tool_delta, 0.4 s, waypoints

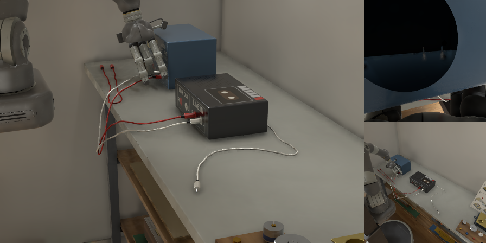R -108 537 1863, 26 95 -15, 22 -21 -95, 0, tips 0 -15 159, 30 96 176, 0 8 159, -30 96 175. Base. Camera 571, 0 35 94, 100 1 0

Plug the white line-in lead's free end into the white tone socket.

R499501500500500500520t500491499i500528481m500512501r500528482 B500500500
